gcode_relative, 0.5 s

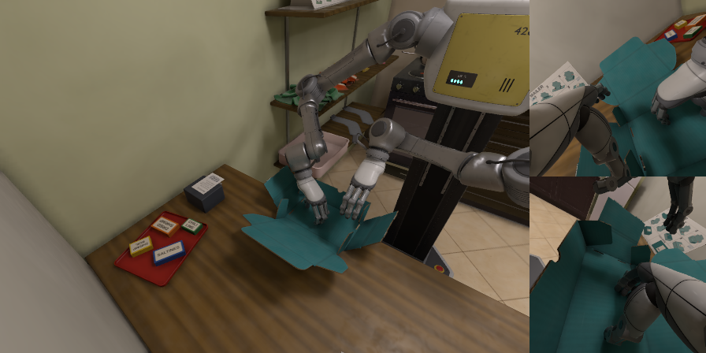R 474 -295 878, 1 0 -100, 39 92 1, 68, tips 12 7 134, 25 92 135, 6 92 135, -11 93 131. L 453 -165 999, 7 0 -100, -99 -8 -7, 104, tips 6 32 121, 25 -143 112, 6 -145 113, -11 -144 109. Base. Camera 1059 24 1599, -56 -54 -63, -65 75 -7

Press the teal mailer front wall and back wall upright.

T1 G91 G1 X0.0 Y0.0 Z0.0 A0.0 B0.0 C0.0 S66.1
T2 G91 G1 X19.2 Y5.3 Z-16.1 A-0.4 B3.2 C-0.5 S103.7
T2 M100 (thumb) -0.3 1.3 -0.9
T2 M100 (middle) 0.0 3.3 -0.3
